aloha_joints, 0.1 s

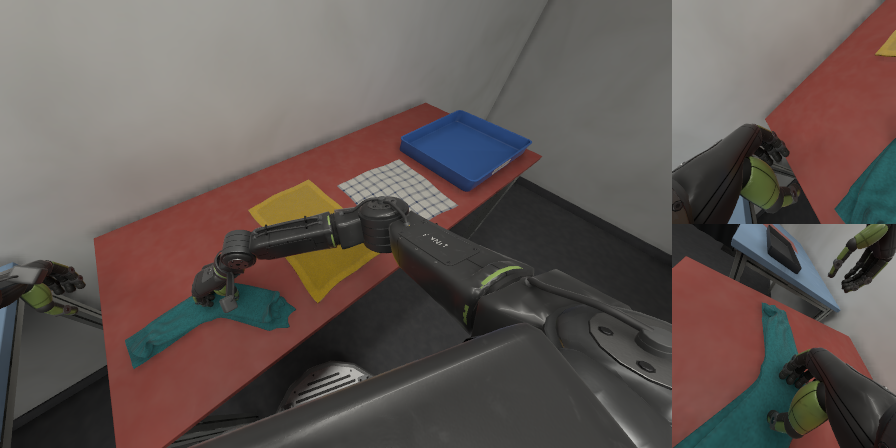R joints 65 -1 -95 76 66 -43 -1, 393 198 18, 0 0 -100, 15 99 1, 46, tips 15 16 124, 21 77 125, 4 77 125, -12 78 122, -27 80 109. L joints 35 94 -48 119 58 -51 50, 417 435 156, -1 1 -100, -98 -18 1, 40, tips 15 -19 124, 21 -74 125, 4 -74 125, -12 -75 121, -28 -77 109. Torso joints 467. Base. Camera 95 -19 610, 59 -19 -78, -30 -96 0
[0.607, 1.640, -0.830, 2.073, 1.019, -0.881, 0.870, 0.42, 0.015, -0.019, 0.124, 0.021, -0.074, 0.125, 0.004, -0.074, 0.125, -0.012, -0.075, 0.121, -0.028, -0.077, 0.109, 1.130, -0.024, -1.653, 1.333, 1.160, -0.754, -0.016, 0.48, 0.015, 0.016, 0.124, 0.021, 0.077, 0.125, 0.004, 0.077, 0.125, -0.012, 0.078, 0.122, -0.027, 0.080, 0.109, 0.467, 0.000, 0.000, 0.000]

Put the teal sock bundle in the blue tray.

[0.608, 1.635, -0.828, 2.069, 1.020, -0.884, 0.867, 0.42, 0.015, -0.018, 0.124, 0.021, -0.074, 0.125, 0.004, -0.074, 0.125, -0.013, -0.074, 0.122, -0.027, -0.076, 0.109, 1.124, -0.026, -1.655, 1.327, 1.159, -0.751, -0.020, 0.48, 0.015, 0.017, 0.124, 0.021, 0.077, 0.125, 0.003, 0.078, 0.125, -0.013, 0.078, 0.122, -0.027, 0.079, 0.109, 0.467, 0.000, 0.000, 0.000]
